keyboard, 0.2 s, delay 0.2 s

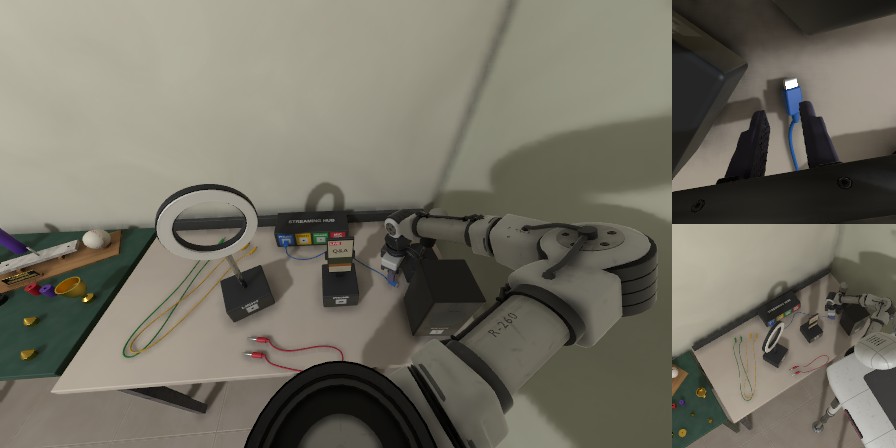R 192 641 419, 9 99 -6, -57 0 -82, 28. Base. Camera 683, 0 70 72, 100 0 0

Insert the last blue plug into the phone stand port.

> a1 f4 s1 e1 z3
